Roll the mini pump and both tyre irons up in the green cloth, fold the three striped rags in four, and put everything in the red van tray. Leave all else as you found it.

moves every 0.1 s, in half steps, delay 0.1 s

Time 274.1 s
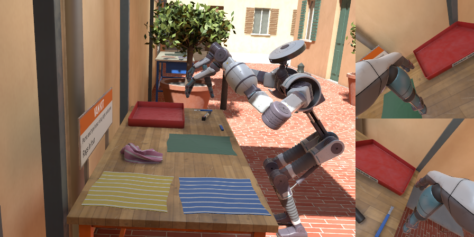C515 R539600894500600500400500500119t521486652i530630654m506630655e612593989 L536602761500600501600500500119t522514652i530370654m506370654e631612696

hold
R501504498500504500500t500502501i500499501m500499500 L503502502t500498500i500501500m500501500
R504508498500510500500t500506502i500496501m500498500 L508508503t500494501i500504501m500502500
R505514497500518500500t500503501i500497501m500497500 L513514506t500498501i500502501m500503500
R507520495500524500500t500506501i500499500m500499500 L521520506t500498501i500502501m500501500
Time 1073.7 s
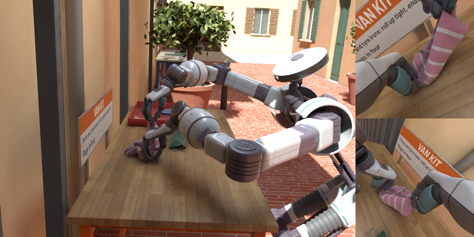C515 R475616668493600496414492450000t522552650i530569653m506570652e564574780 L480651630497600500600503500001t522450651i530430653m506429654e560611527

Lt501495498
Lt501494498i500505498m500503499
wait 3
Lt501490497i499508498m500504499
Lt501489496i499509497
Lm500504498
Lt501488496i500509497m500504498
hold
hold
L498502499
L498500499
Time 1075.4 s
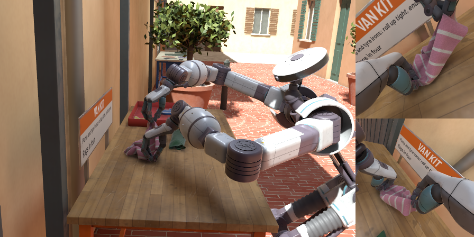C515 R475616668493600496414492450000t522552650i530569653m506570652e564574780 L480649630497600500600503500000t522450652i530430654m506432653e560610527

L501480498499500502500t501487496
L501478496500500503500i500510496m500503499e502484497
L499476494500500503500t501486495i500511496
L501474493m501504499
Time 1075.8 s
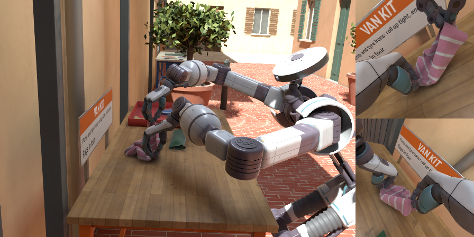C515 R475616668493600496414492450000t522552650i530569653m506570652e564573780 L480644629495600500600505500000t522450652i530431654m505432653e560607526

L502476491499500502500
L502474491500500503500
L501476493
L499482494m500504498
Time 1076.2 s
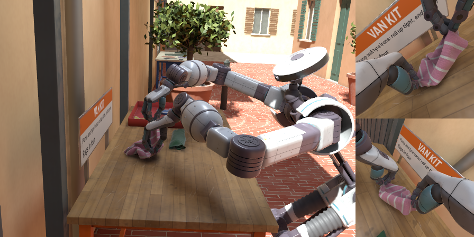C515 R475616668493600496414492450000t522552650i530569653m506570652e564574780 L480639627493600500600507500000t522450652i531431654m506433654e561606525

L500490497
hold
hold
hold
R502494501499502502500 L501490498499500502500
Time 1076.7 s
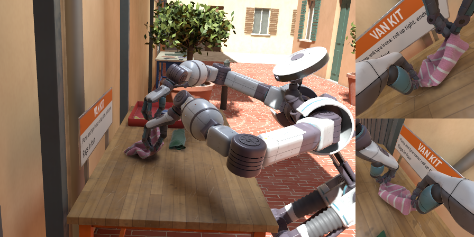C515 R475616668493600496414492450000t522552650i530569653m506570652e564573780 L480638627493600500600507500000t522450652i531431654m506433654e561605525

R502486504 L501478496500500503500
R503478505498504503500 L501466493500500503500e504480495
R505474507499504504500 L502458491499500504500e504476495
R505472507499504504500 L502454491501500506500e505478494
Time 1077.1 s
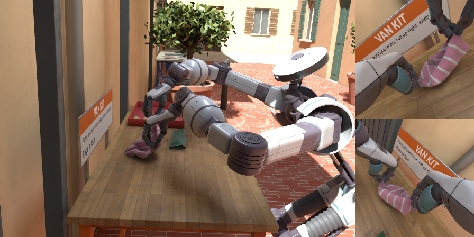C515 R475612669490599495413489452000t522552650i530569653m506570652e565572782 L480631626491600500600509500000t522450652i531431654m506433654e562602524

R504472508498506503500 L502454491501500506500
R504472508498506503500 L502456491499500504500
R507474508499506504500 L501456493499500504500
R507476508499506504500 L501458493499500504500
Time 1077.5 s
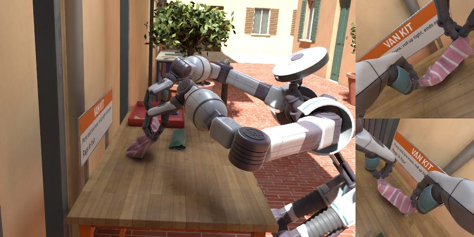C515 R476606671487599494411486456000t522552650i530569653m506570652e567570783 L480621624487599500599513500000t522450652i531431654m506433654e563598522

R505474507498506503500 L501458493499500504500
R506476505498504503500 L501460493501500506500e504480498
R508476506499506504500 L501460493e505476497
R508476506498506506500 L502460494501500506500
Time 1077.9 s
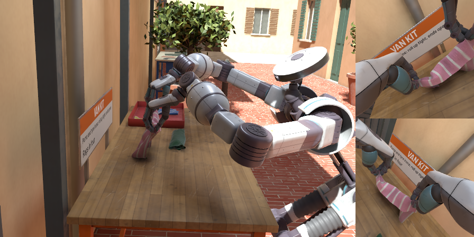C515 R478601672484598493410482460000t522552650i530569653m506570652e569568785 L480612622484599500599516500000t522450652i531431654m506433654e564594522

R508478506498506506500 L501462496501500506500
R508480506499506504500 L502462497501500506500
R508480506499506504500 L504464495499500504500
R511480506499506504500 L507466495498500506500
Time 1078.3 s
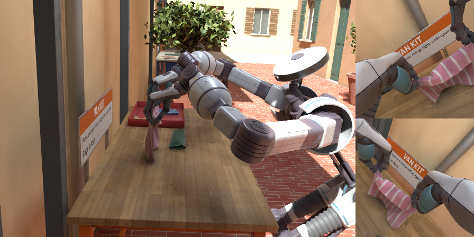C515 R479596674480598492409478465000t522552650i530569653m506570652e571567786 L480603621479598500598521500000t522450652i531430654m506433654e565591521

R511480506499506504500 L508464496499500507500
R511480506498506506500e514488508 L508464496501500506500
R512480504498506506500 L509464495501500506500e508482493
R512482504499506504500 L511466496501500506500e509482492
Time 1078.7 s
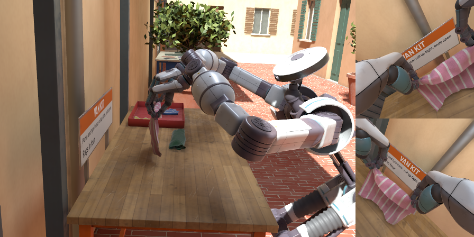C515 R481592675475597492408474469000t522552650i530569653m506569652e574565788 L482596620475597500597525500000t522450652i531430654m506433654e566588520

R512480504499506504500 L511466496501500506500e508486493
R513484506498506503500 L510470497499500504500e504486498
R512484504498504503500 L511470499498500506500
R509488505499504504500 L510478500499500504500
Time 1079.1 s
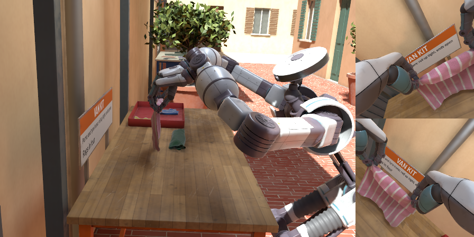C515 R484588676472596492408471473000t522552650i530569653m506569652e576564789 L484589620471596500596529500000t522450652i531430654m506433654e567585519

R506490502 L506484499500500503500
L501492498
R501500498
L500500500
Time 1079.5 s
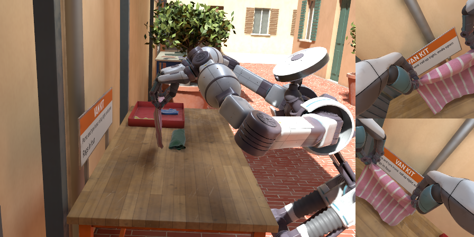C515 R485586676471595492408469474000t522552650i530569653m506569652e576563790 L485586619469595500595531500000t522450652i531430654m506433654e567584519

hold
hold
hold
hold
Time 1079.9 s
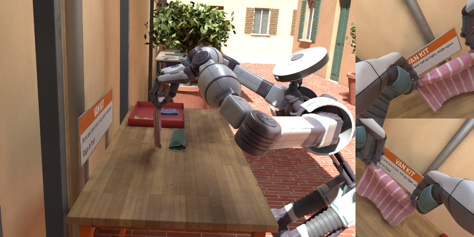C515 R485586676471595492408469474000t522552650i530569653m506569652e576563790 L485586620469595500595531500000t522450652i531430654m506433654e567584519

hold
hold
hold
hold
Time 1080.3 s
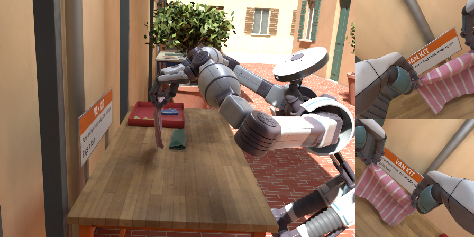C515 R485586676471595492408470474000t522552650i530569653m506569652e576563790 L485586620469595500595531500000t522450652i531430654m506433654e567584519

hold
hold
hold
hold
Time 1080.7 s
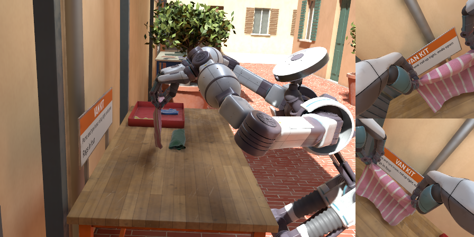C515 R485586676471595492408470474000t522552650i530569653m506569652e576563790 L485586620469595500595531500000t522450652i531430654m506433654e567584519

hold
hold
hold
hold
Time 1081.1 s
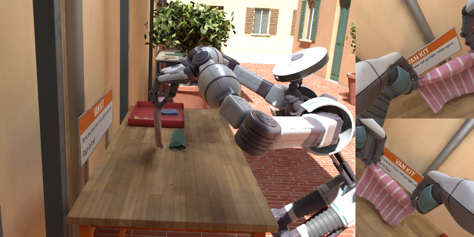C515 R485586676471595492408470474000t522552650i530569653m506569652e576563790 L485586620469595500595531500000t522450652i531430654m506433654e567584519

hold
hold
hold
hold
hold
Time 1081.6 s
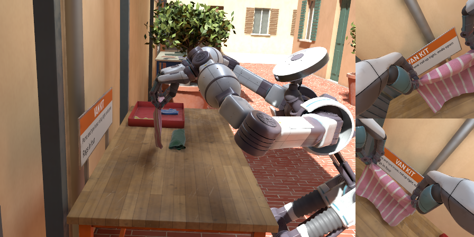C515 R485586676471595492408470474000t522552650i530569653m506569652e576563790 L485586620469595500595531500000t522450652i531430654m506433654e567584519

B500501500
B499505500
R500500500 B498511500
B496516500
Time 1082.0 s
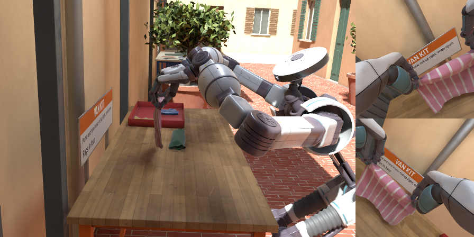C515 R485587675471595492408470474000t522552650i530569653m506569652e577563788 L485586619470595500595530500000t522450652i531430654m506433654e568584517

L502500494502500501500 B495521500
B494526500
R501498498500502500500 B493530500
B493532500
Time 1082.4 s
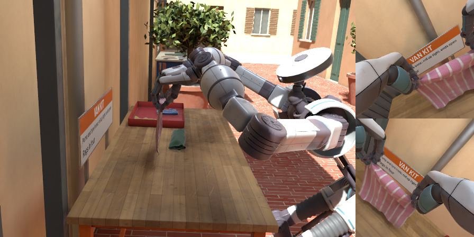C515 R488586665471595492408469475000t522552650i530569653m506569652e579563777 L488586609469595500595531500000t522450652i531430654m506433654e571585506

B493534500
B492535500
B492536500
B492535500
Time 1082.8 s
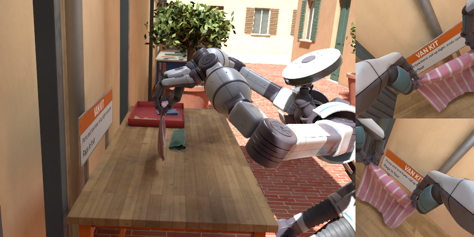C515 R491586650471595492408470475000t522552650i530569653m506569652e582563761 L491587593469595500595531500000t522450652i531430654m506433654e574585490

B493532500
B493529500
B494526500
B495522499
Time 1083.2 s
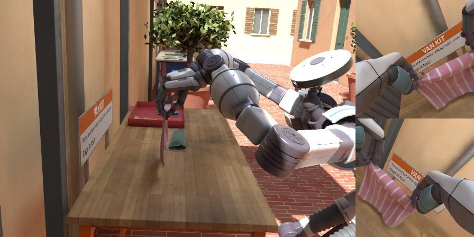C515 R494586636471595492408470475000t522552650i530569653m506569652e586563748 L494586579469595500595531500000t522450652i531430654m506433654e577585477

B496517500
B498511500
B499506500
hold
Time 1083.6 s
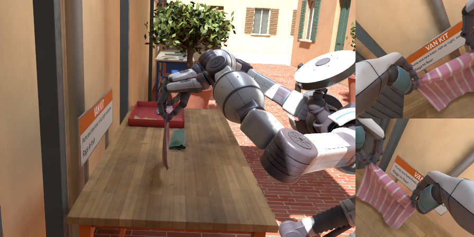C515 R496586629471595492408469475000t522552650i530569653m506569652e587563743 L496586572469595500595531500000t522450652i531430654m506433654e578585472

hold
hold
hold
hold
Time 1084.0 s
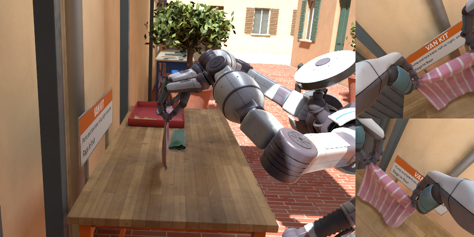C515 R496586630471595492408470475000t522552650i530569653m506569652e587563743 L496586573469595500595531500000t522450652i531430654m506433654e578585472

hold
hold
hold
hold
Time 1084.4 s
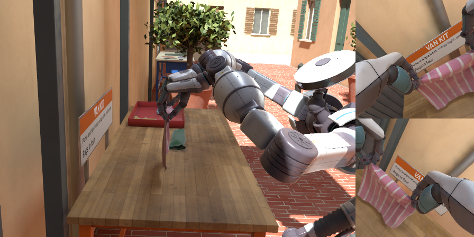C515 R496586629471595492408470475000t522552650i530569653m506569652e587563743 L496586573469595500595531500000t522450652i531430654m506433654e578585472

hold
hold
hold
hold
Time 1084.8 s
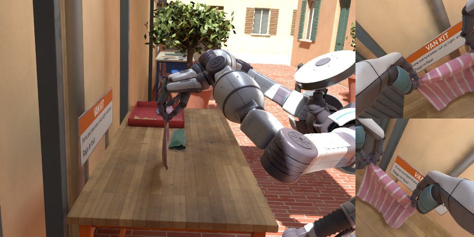C515 R496586629471595492408470475000t522552650i530569653m506569652e587563743 L496586573469595500595531500000t522450652i531430654m506433654e578585472

hold
hold
hold
hold
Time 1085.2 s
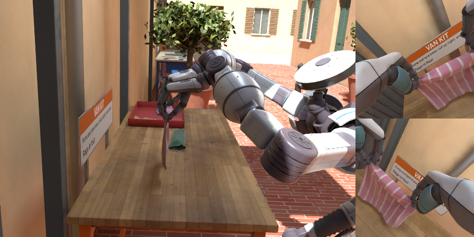C515 R496586629471595492408470475000t522552650i530569653m506569652e587563743 L496586573469595500595531500000t522450652i531430654m506433654e578585472

hold
hold
hold
hold
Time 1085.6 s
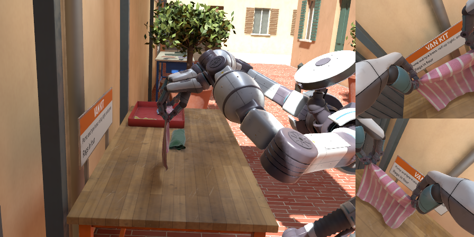C515 R496586629471595492408470475000t522552650i530569653m506569652e587563743 L496586573469595500595531500000t522450652i531430654m506433654e578585472

hold
hold
hold
hold
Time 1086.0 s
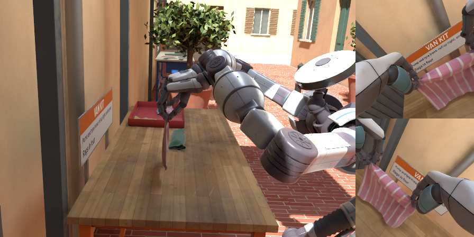C515 R496586629471595492408470475000t522552650i530569653m506569652e587563743 L496586573469595500595531500000t522450652i531430654m506433654e578585472

R504502501500504503500 L506502499500500503500
R512506501499508504500e496518505 L511506499499500504500
R517510501499510507500e494530508 L517510498499500507500
R520514500498514509500e493522502 L521514499500500510500
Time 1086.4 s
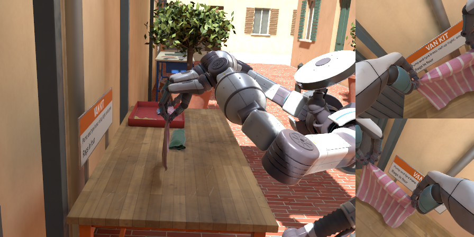C515 R498588630467594493408466480000t522552650i530569653m506569652e586567743 L498588572466594500594534500000t522450652i531430654m506433654e579586470

R523516500499516512500e499508502 L522516497500500510500
R523516500499516512500 L522514497500500510500
R520516500500516510500m500499500 L520514500501500508500
R518516499499514507500 L519514502501500508500
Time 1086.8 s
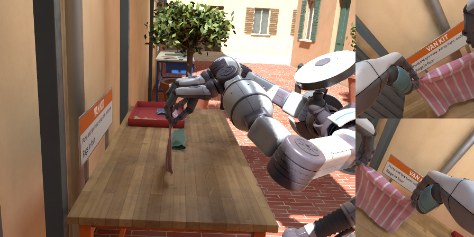C515 R502591630459591496409458492000t522552650i530569653m506569652e586568744 L502591572459591500591541500000t522450652i531430654m506433654e582589467

R517516498501512506500 L517516501501500506500
R517516498501512506500t501509497 L517516501499500504500
R517516498502512504500 L516516500499500504500
R517516498500510503500 L516516500499500504500
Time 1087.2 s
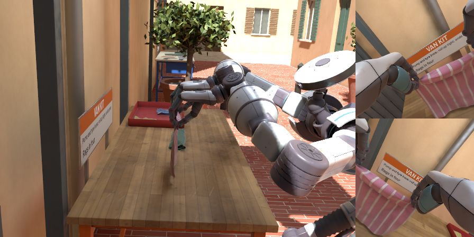C515 R506594630455589500411455500000t522552650i530569653m506569652e584568742 L506594572455589500589545500000t522450652i531430655m506433654e584591465

R516514500500510503500 L516516500500500503500
R514514501501510506500m500499500 L514514501500500503500
R510512500502508504500 L510512500500500503500e508500493
R506508499500506503500 L507508501500500503500
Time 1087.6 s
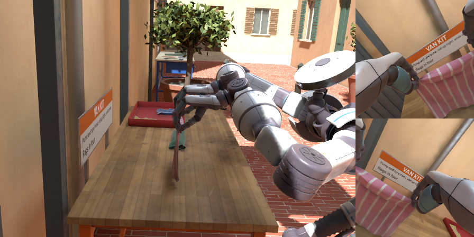C515 R509597630452588503413452506000t522552650i530569653m506569652e582569740 L509597572452588500588548500000t522450652i531430655m506433654e586593463

R504504498500504500500i499491497 L503504500
hold
L500500500
Ri500491497
